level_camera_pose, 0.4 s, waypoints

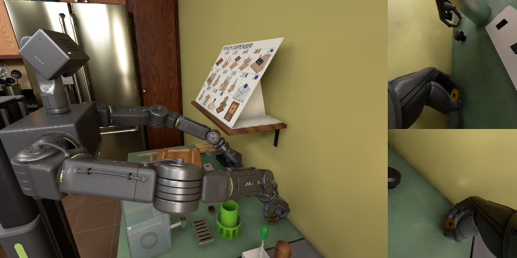R 261 533 509, -8 100 -2, 95 9 28, 19, tips 12 22 104, 20 54 105, 5 54 105, -8 34 48, -18 34 44. L 199 534 813, 27 94 19, -72 7 69, 19, tips 13 -21 104, 20 -53 105, 5 -51 105, -8 -35 48, -18 -35 43. Base. Camera 549, -1 36 93, 100 2 0
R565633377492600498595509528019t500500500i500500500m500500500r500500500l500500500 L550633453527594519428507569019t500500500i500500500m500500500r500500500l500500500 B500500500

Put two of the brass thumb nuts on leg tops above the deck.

R557621370492600496589509545005t501515496i499493498m499492497 L547622457529594515437507578004t501485496i499507498m500507497r500500499
